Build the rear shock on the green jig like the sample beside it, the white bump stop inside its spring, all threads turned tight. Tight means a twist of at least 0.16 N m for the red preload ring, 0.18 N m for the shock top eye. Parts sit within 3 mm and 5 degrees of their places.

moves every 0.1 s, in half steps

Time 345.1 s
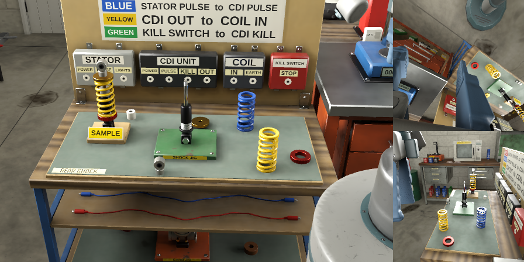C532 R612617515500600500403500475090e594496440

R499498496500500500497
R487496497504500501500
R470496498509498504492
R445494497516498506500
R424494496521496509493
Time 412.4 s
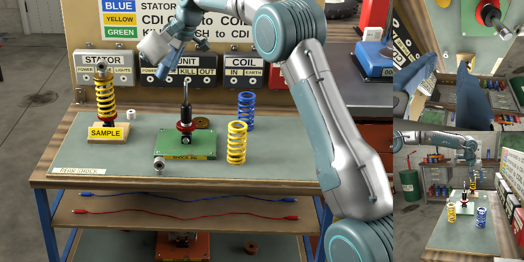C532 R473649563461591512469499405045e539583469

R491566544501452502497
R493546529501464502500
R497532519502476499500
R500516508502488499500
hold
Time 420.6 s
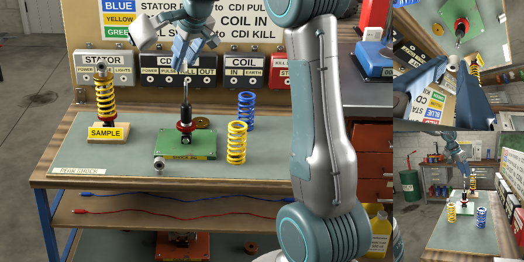C532 R486632546474591533421500439024e540554440

R510496491498506501500
hold
hold
hold
hold
R503500497
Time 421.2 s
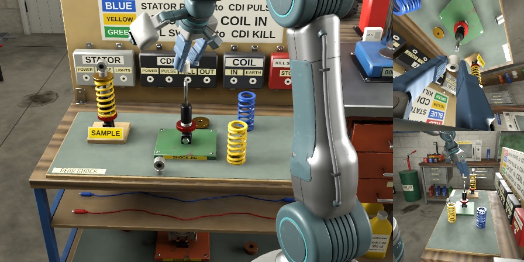C532 R487632545475591533419499441024e541554438

R503504495
R505506495
R505506495500498500500
R503506497
R502508499
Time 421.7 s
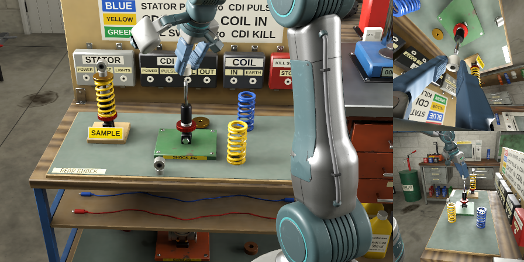C532 R488635544475591533420499440024e541554438

R502508499
R501508498
R501508498
R501508498
R501508498
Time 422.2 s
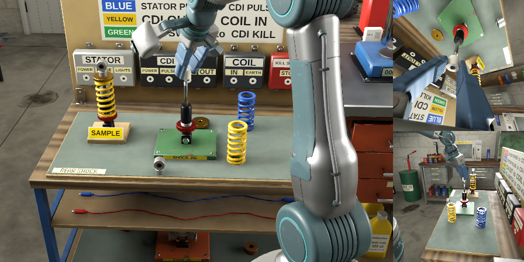C532 R488637544475591533420499441024e541554439

R501508498
R501508498
R501508498
R501508498
R502508499
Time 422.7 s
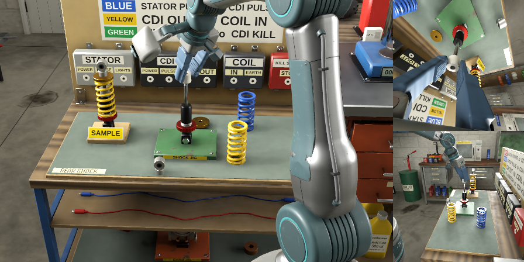C532 R488640544475591533420499441024e540554439

R501506498
hold
R501498498
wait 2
R503508497
R503518497
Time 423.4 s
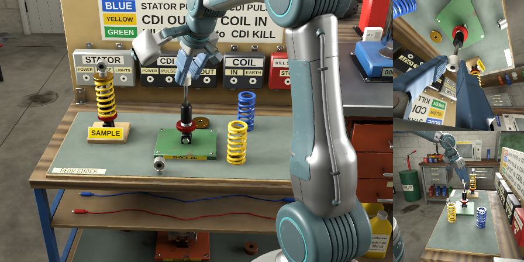C532 R488642545475591533420499440024e540554440

R501532498
R503542497
R503548497
R503546495
R503538495
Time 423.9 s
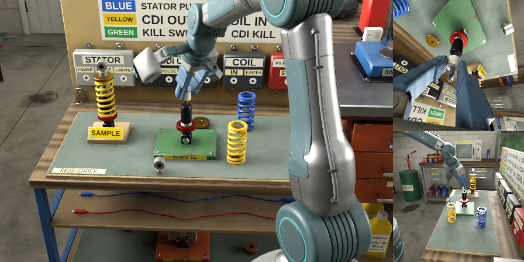C532 R488654545475591533420499440024e539556443

R503528495
R503518495
R503512497
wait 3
R501498498
hold
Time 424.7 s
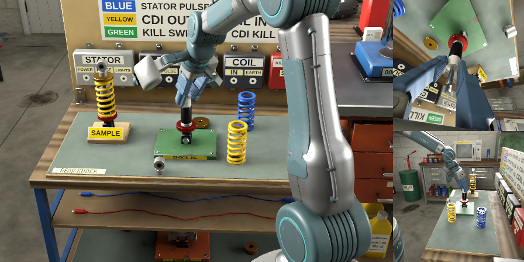C532 R488657545475591533420499441024e538556445

hold
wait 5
R501498498500500500518
hold
hold
hold
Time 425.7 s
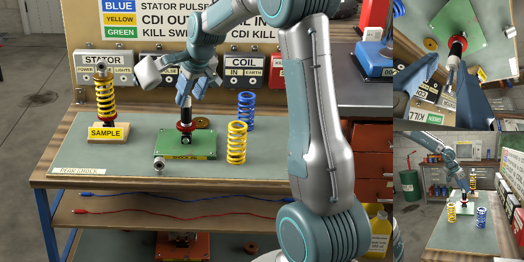C532 R488658545475591533420499440042e538556445

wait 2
R499498496
R499496490
R511476474
R529456457500502500504
R553444437499508498500
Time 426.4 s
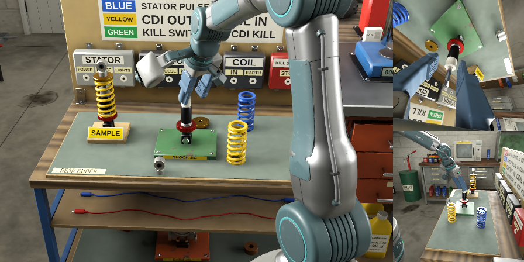C532 R491652538475591533419499441042e541554439

R573452428495516497516
R592486429490532494500
R601522439485544492508
R593548453485546492500
R574554467488538493500
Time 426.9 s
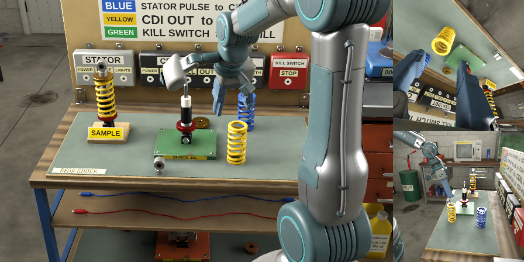C532 R514655523490595530405499470066e548550423

R543546484493522496500
R514534498497508497500
R501520504
R499510502
hold
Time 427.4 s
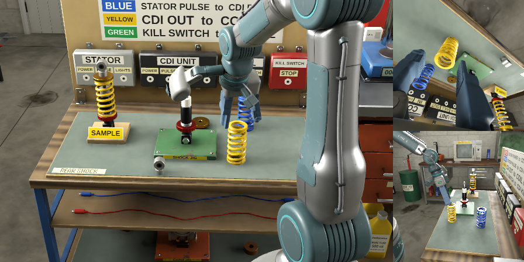C532 R517662522494596528403501476066e547551427

R501500498
hold
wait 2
R504502501
R509510504
R508526508
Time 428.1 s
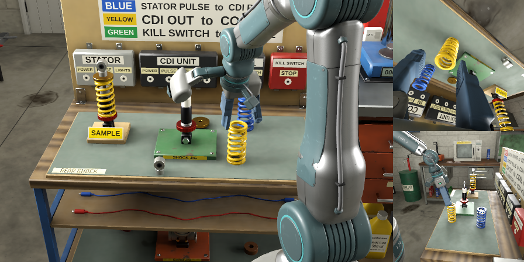C532 R518663523494596528403501476066e547551428

R503540512
R499548513
R497544511
R498534509
R499522504502498501496
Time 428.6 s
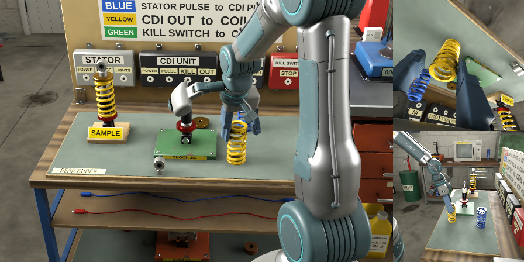C532 R518674526494596528403501476066e545553437

R502510501
R504502501500500500500
hold
hold
R501496498
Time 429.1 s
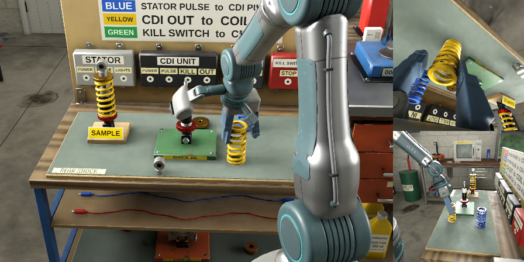C532 R519676527493596528403500475062e544554439

R501496498500500500460
R501498498500500500460
R502498499500500500460
R502498499502500499490
R500498500502500499490
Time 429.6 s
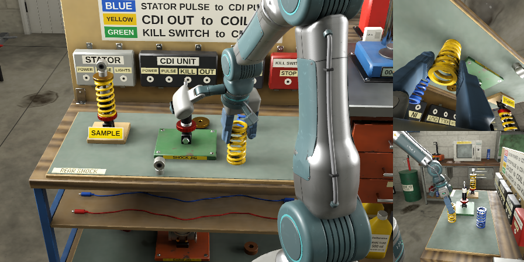C532 R519676527493596528403500475050e545554438

R500498500500500500490
hold
R502498499502500499500
hold
hold
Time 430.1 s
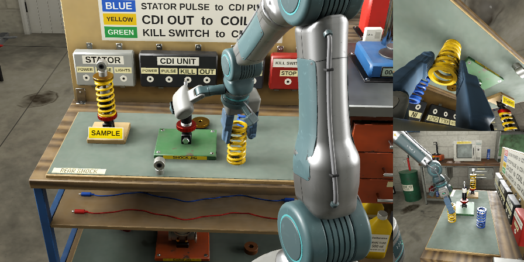C532 R519676527493596528403500475050e544554438

hold
R500480500
R500460500
R492434502
R485416506
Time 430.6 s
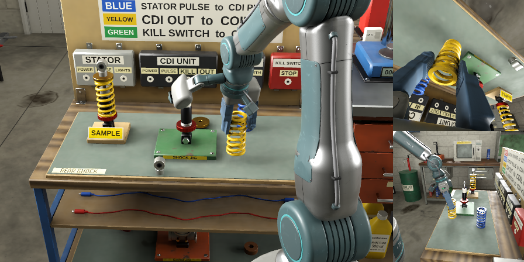C532 R518666528493596529403500476050e546553434

R473398514
R466386518
R460382519
R456382522
R449386527
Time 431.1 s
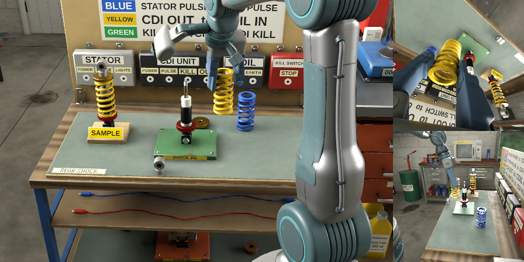C532 R508637533494596528403501476050e546551429

R442392531
R431404536
R425420537
R429456536
R440488531
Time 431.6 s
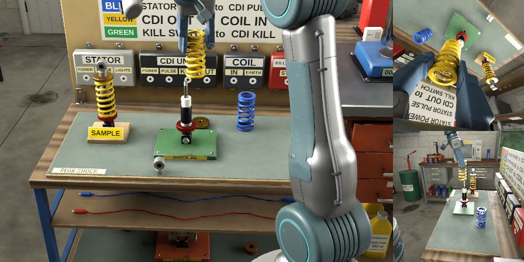C532 R490619542494596528403501476050e539554439

R458504520
R476502511
R492500502
hold
hold
hold
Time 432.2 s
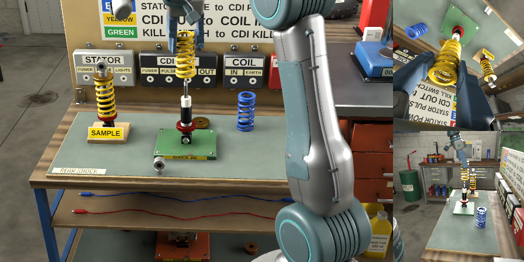C532 R485620545493596529403500475050e535556443

hold
R503508495502500501500
R504522493
R504540493
R503552495
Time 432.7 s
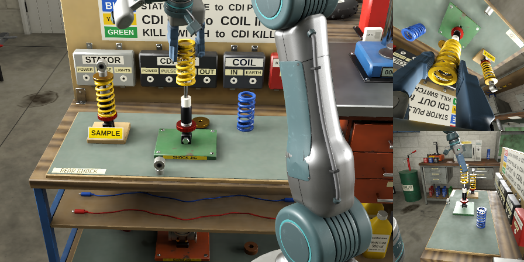C532 R485627544492595530403500475050e536556442

R501560498
R501560498
R503558497
R503558497
R501560498
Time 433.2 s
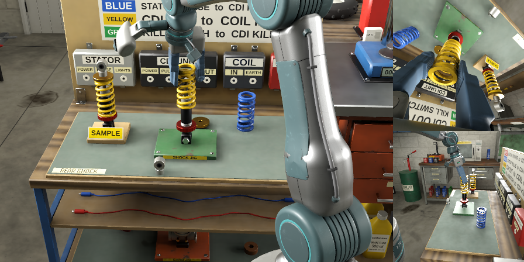C532 R485644544492595530403500475050e535557444

R501558498
R503548497
R503534497
R501520498
R501510498
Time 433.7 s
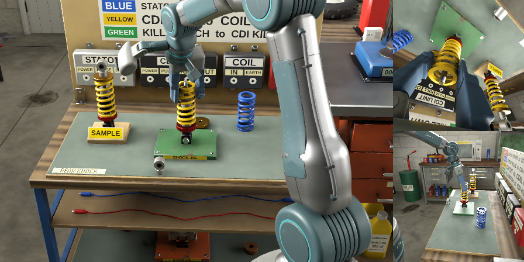C532 R485655544493595529403500475050e533558447

hold
hold
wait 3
R502498499
R502500499
R502502499
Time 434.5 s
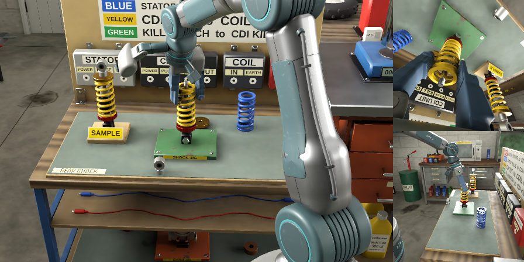C532 R485656544493595529403500475050e533558448

R501502498
R501502498
R501502498
hold
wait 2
R502500499501500502516
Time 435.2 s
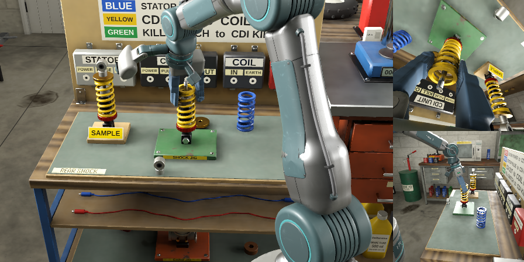C532 R485657544493595530403500475050e532559448

hold
hold
hold
hold
hold
hold
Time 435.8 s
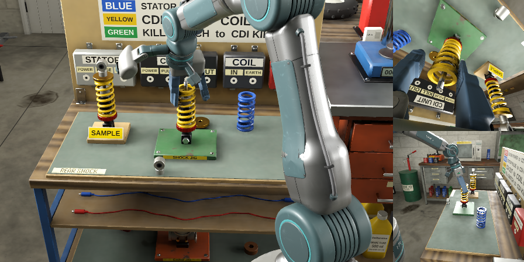C532 R485657544492595530403499475066e532559448

hold
R499498496
R498494492
R501472475
R509446456
R517420450500498500500
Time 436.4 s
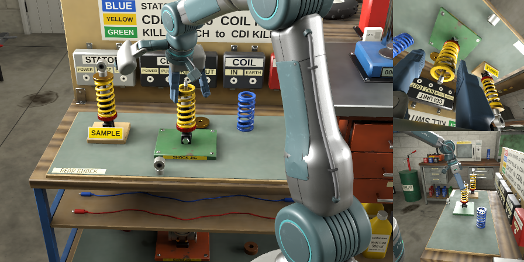C532 R486650538492595530403499475066e535556443

R523406463500496500500
R523414516498492501500
R522432573496490501500
R522472610494488500500
R523510614494486502500
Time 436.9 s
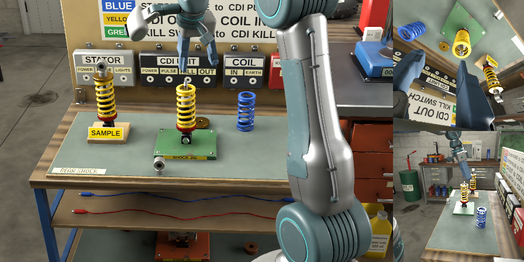C532 R491635551489596526406498467066e537557445

R519556592496488501500
R516588566499490502500
R510610545501492502500
R508616537500494500500
R507620533500494500500
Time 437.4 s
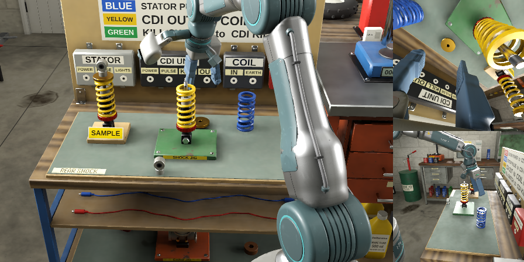C532 R494657565486596523409496460066e534567465

R507618533500494500500
R506608528501496502500
R500594523501496502500
R498566515
R496538509
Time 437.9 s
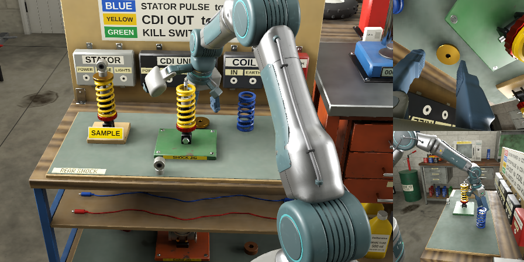C532 R494685573484596521410495456066e531578478

R497516503
R500508500
hold
R502500499
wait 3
R498500499
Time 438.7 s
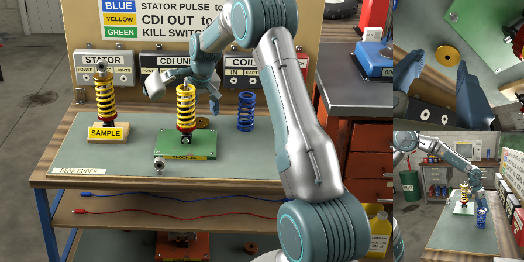C532 R494687574484596522410495456066e530579480

R496506501
R495514504
R495520505
R497518503
R500512500500502500497
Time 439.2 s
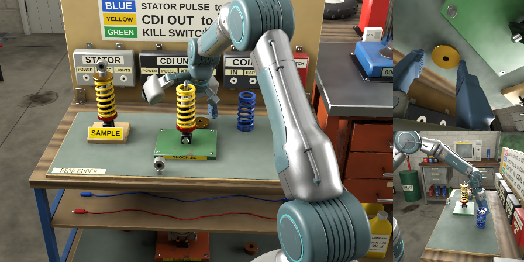C532 R493691575484596522410495456066e529582482

R504504499
R506500500500500500500
hold
hold
hold
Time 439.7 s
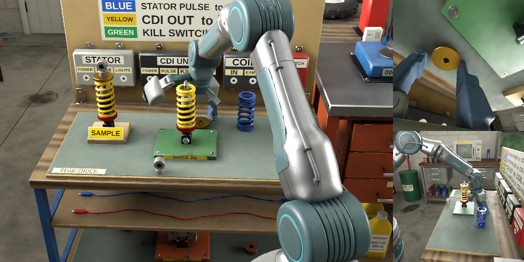C532 R493692575484596522410495457063e529582483

R502498499500500500460
R502498499500500500460
R499498498500500500490
R499498498500500500490
R499498498500500500490
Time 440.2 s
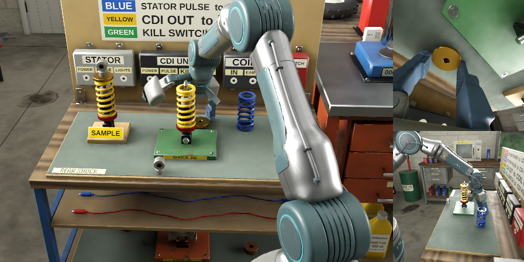C532 R493692575485596522410495457054e529582483

hold
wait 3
R501480498
R501460498
R500432494
R497416488
